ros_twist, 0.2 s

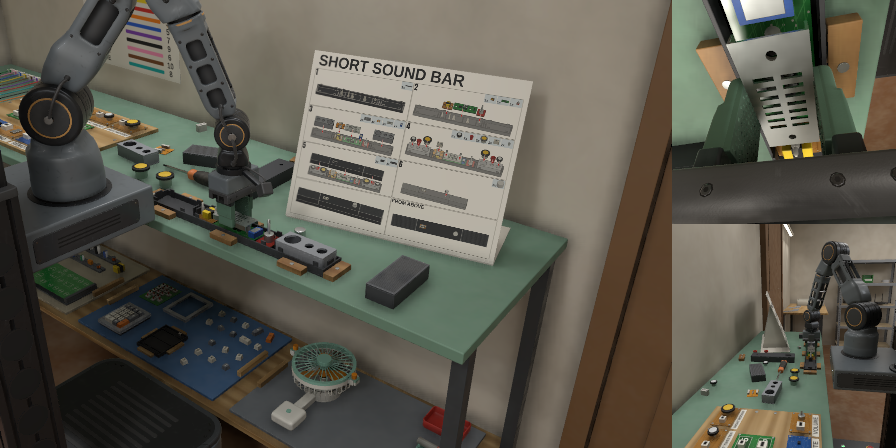R 278 -237 39, -1 0 -100, -100 -3 1, 39. Base. Camera -631 -1153 695, 72 52 -46, 60 -80 4

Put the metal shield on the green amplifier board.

twist: {linear: {x: 0.000, y: 0.000, z: -0.009}, angular: {x: 0.00, y: 0.00, z: 0.00}}
gripper: {position: 0.000}
cmd_vel: {linear: {x: 0.000, y: 0.000}, angular: {z: 0.00}}
